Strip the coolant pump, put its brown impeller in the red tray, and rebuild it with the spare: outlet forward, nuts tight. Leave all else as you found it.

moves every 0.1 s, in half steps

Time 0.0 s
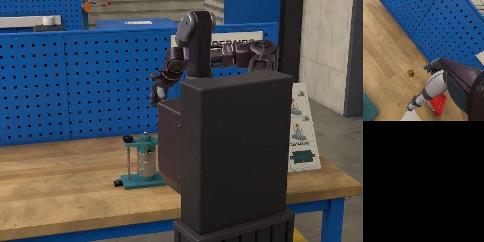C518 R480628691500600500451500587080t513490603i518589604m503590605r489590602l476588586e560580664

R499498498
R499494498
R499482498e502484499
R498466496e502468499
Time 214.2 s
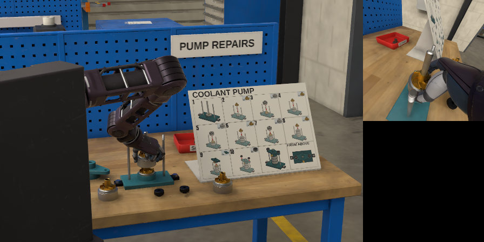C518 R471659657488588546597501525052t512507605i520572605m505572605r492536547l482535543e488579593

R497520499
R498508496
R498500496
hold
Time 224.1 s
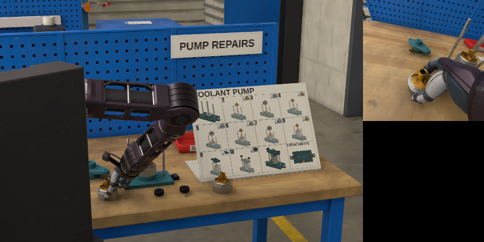C518 R444674629450586500500500600053t513506605i520572606m505572605r492534554l482533549e497591569

Rl501500498
Ri499488499r500500498l501501498
Rr500500498
Rt501526496r500500498l500500498
R497498499
R497488499r500500498l500500498
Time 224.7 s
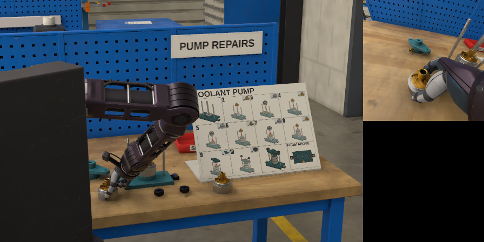C518 R444674629450586500500500600053t513506605i520572605m505572605r492534551l482533545e497591569

R497476499
R498458501
R501446502502502499500t502525496m500487497r500501498l500501499
R501448502500506500500
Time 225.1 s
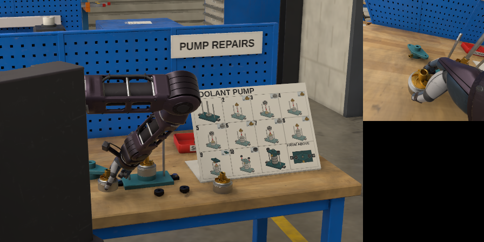C518 R445665630450587501501500600053t512506605i520572605m504572605r492535548l482534544e497584569

R502458504500512500500e499454503
R506456508500520500500e496454505
R508450511500526500500t503525496r499501499l500501499e496454497
R511452512500526500500
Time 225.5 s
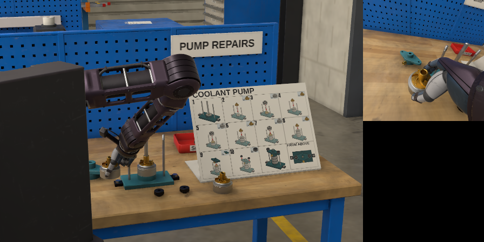C518 R446656632451587508516500599053t513506605i520572605m504571605r492535547l482535543e497574569

R511458512500522500500
R512460514500526500500
R513456516500532500500
R513456516499532498500
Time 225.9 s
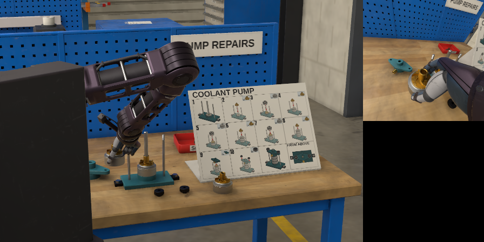C518 R450648635453587517535500593052t513506604i520572605m504571605r491536547l482536543e496566568

R512458514499530498500
R512460514500526500500
R513460516502524499500
R517456518502528499500
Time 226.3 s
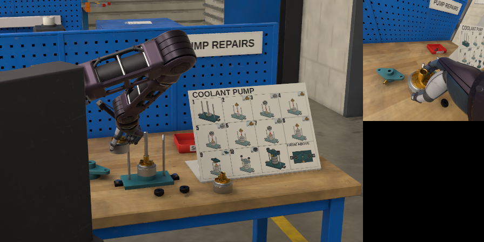C518 R453640639458587526553500585053t513506604i520572605m504571605r491536547l482536543e494560569

R518452522500534500500
R520454525500538500500
R521460527499538498500
R524468528500538500500
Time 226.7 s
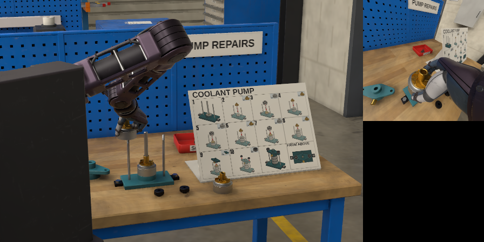C518 R459631644467587535573501568052t513506604i520572605m504571605r491536547l482536543e491554571

R524474528500536500500e488490524
R521482527502536499500e489496531
R518490522501532497500t501525496m501488498
R518494522499528498500
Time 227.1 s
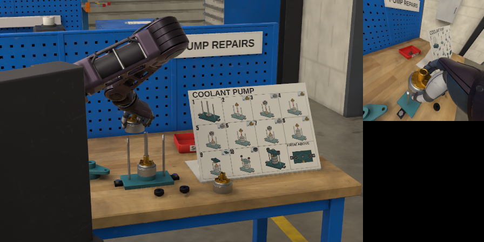C518 R463628649476587542587500550053t513506604i520572605m504571605r491536547l482536543e489553576

R519496524500524500500
R519496524500522500500
R518498522500520500500
R516504521501520497500
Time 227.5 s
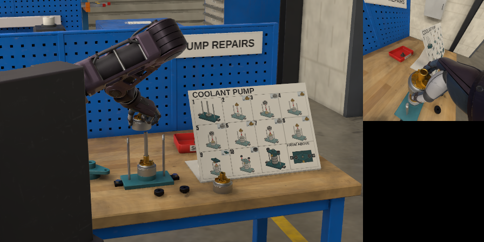C518 R469628655483588545594501533053t513506604i520572605m505572605r491536547l482536543e488554581

R514512518501518497500
R508522511500512500500
R505528504500506500500
R500530500
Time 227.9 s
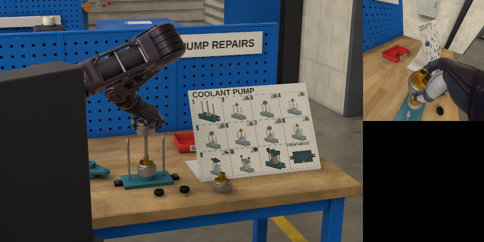C518 R471634657487588546597500526053t513506604i520572605m505572605r491536547l482536543e487558586

R497528499
R497518499
R497506499
hold
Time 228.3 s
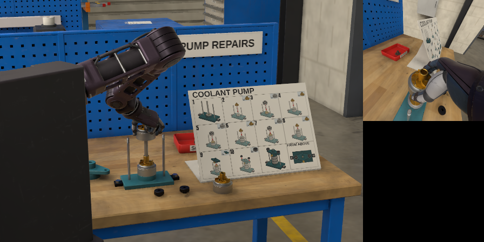C518 R471637658487588546597500526053t513506604i520572605m505572605r491536547l482536543e487560588

hold
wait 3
R498504496
R498512496500502500500
R498522496
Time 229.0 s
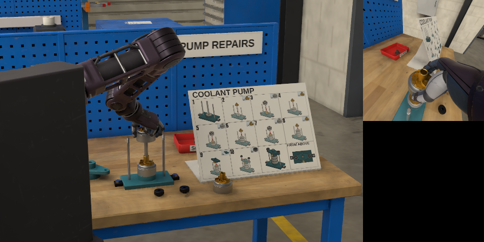C518 R471639657488588547597500525053t513506604i520572605m505572605r491536547l482536543e487561589

R497530499
R497542499
R497552499
R498558496
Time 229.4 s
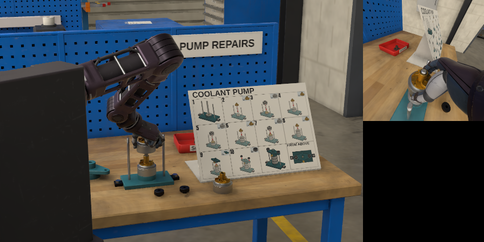C518 R471649657488588547597500525053t513506604i520572605m505572605r491536547l482536543e486565593

R499552498
R497538499e497530515
R497522499e499524507
R498508496e501514502
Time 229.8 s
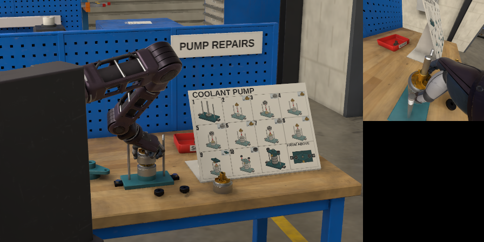C518 R471657657488588547597500525053t513506604i520572605m505572605r491536547l482536543e485571597

R498502496e502506499
hold
hold
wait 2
Rt503525496
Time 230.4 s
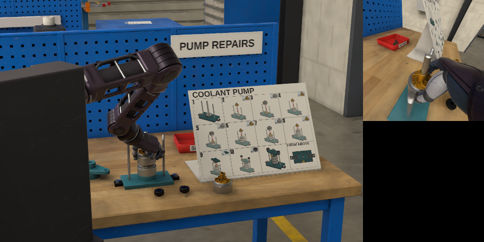C518 R471657657488588546597500525053t513506604i520572605m505572605r491536547l482536543e485572597

R499496498
hold
R498496496
hold
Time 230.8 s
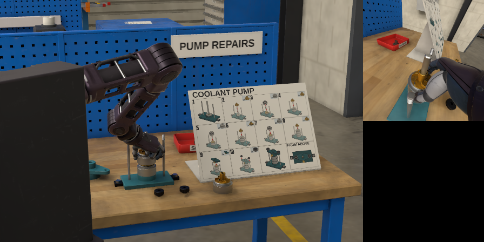C518 R471657657488588546597500525053t514506604i520572605m505572605r491536547l482536543e485572597

hold
hold
R499498498
R499500498497500499500
R497502499
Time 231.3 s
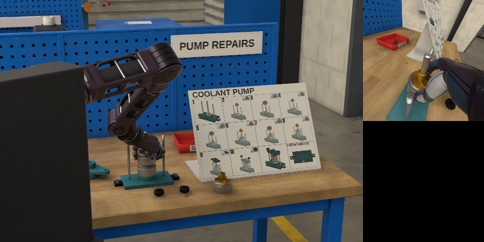C518 R471658657488588545597500525053t514506604i520572605m505572605r491536547l482536543e485572597

R497504499
hold
R499500498
hold
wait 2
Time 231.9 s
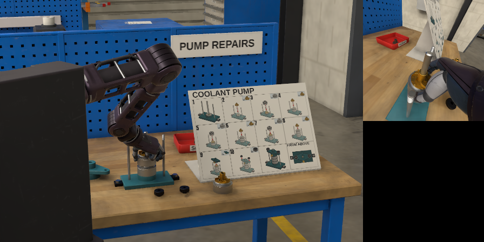C518 R471659657488588545597500525053t514506604i520572605m505572605r491536547l482536543e485572597

R496504497
R496510497e501512502
R499508498e504512498
Rt501525496
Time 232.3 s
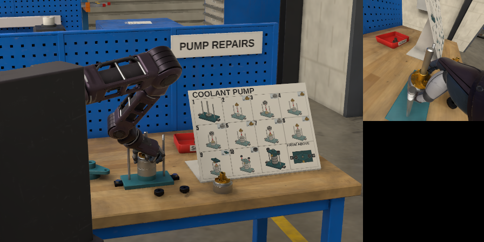C518 R471660657488588545597500525053t514506604i520572605m505572605r491536547l482536543e485574597

hold
hold
hold
R497500499t500513499i500494500m500493499
Rt501500500i500500501m500499500
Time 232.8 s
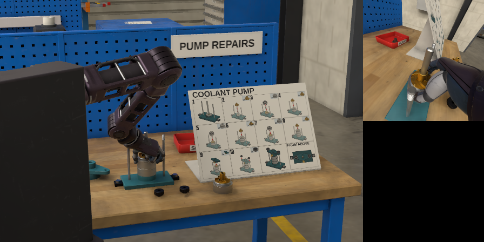C518 R471660657488588545597500525053t513506604i520572605m505572605r491536547l482536543e485574597

Rt500498500i500502500m500502500
Rt500496500i500504500m500504500
Rt500495500i500505500m500505500r500500501l500499501
Rt500497500i500504500r500497503l501498503
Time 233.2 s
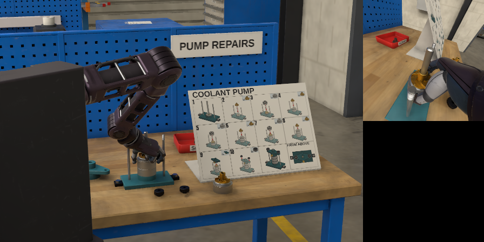C518 R471660657488588545597500525063t514501604i520577606m505576605r491535548l482535543e485574598

Rt499499500i500501500m500501500r500499505l501498505
Rt499501500r500499503l500499503
R498494496t499497500i500503500m500503500r500500502
R500484491t500497500r500500502l500500501
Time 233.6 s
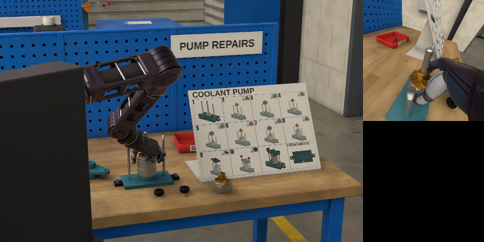C518 R471660657488588545597500525067t513499604i520579606m505578605r491534552l482533547e485574597

R502468483
R507450474r500500502l500500501
R509434466r500500502l500500501
R512424459l500500501
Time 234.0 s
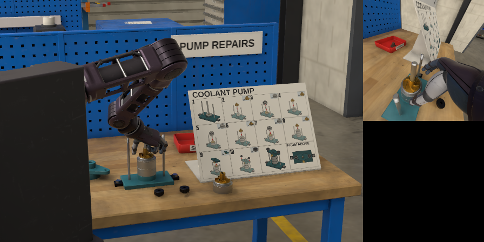C518 R472651652488588545597500525070t513498604i520581606m505580605r491534554l482533548e488568590

R524434460r500500502l500500501e522458430
R542458464r500500501e527482422
R562488472l501500501e530506421
R580516476501498502500e523514433
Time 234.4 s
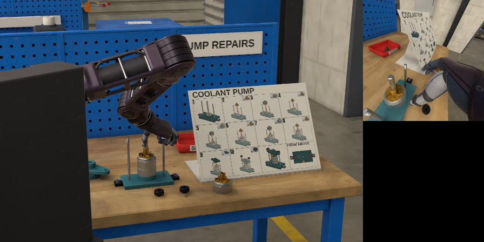C518 R483642644488588546597500525070t513498604i520581606m505580605r491534555l482533549e493563574

R591532479e512510455
R593536480502500499500
R594538482
R596536481502502499500
